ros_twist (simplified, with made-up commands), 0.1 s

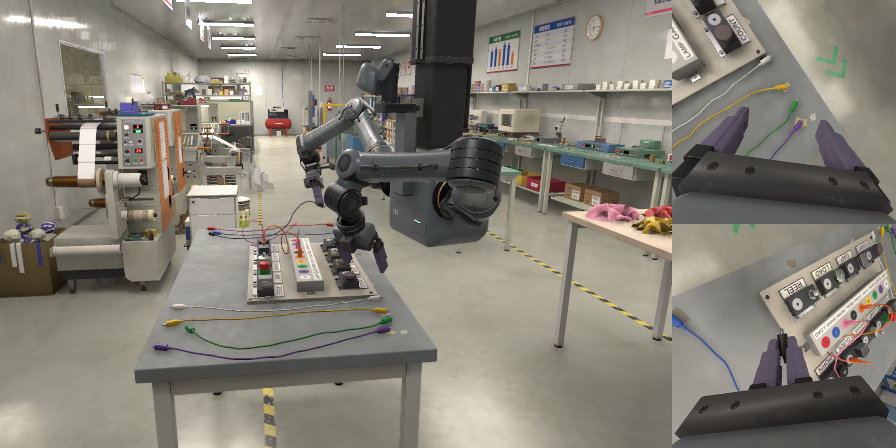R 143 -646 985, 1 56 -83, 51 71 49, 13. L 307 182 1000, -41 -29 -87, -57 82 0, 94. Base. Camera 815 1298 1408, -35 -91 -24, -93 36 1

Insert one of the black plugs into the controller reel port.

right_twist: {linear: {x: 0.071, y: 0.110, z: 0.062}, angular: {x: -0.02, y: -0.55, z: 0.50}}
right_gripper: {position: 0.000}
left_twist: {linear: {x: 0.000, y: 0.000, z: 0.000}, angular: {x: 0.00, y: 0.00, z: 0.00}}
left_gripper: {position: 0.094}
cmd_vel: {linear: {x: 0.000, y: 0.000}, angular: {z: 0.00}}
